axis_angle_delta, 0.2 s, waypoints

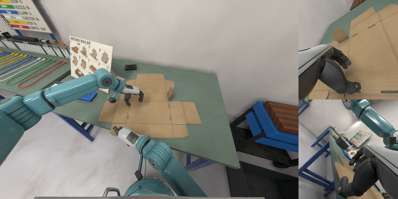R 356 130 827, 38 43 -82, 45 69 57, 22, tips 17 21 107, 17 73 107, 6 44 75. L 540 85 856, 0 0 -100, -46 89 0, 52, tips 15 -13 124, 21 -80 125, 4 -80 126. Base. Head 0 49. Camera 170 0 1302, 66 0 -75, 0 -100 0

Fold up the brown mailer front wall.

right position: 0.2 0.8 -2.1; rotation: 0.00 0.00 -1.00 0.5; thumb: -0.1 -0.1 -0.1; index: 0.0 0.0 0.0; middle: 0.0 0.0 0.0
left position: 0.1 0.1 -2.7; rotation: 0.00 0.00 -1.00 0.5; thumb: 0.0 0.1 0.0; index: 0.0 0.0 0.0
base: 0.0 0.0 0.0
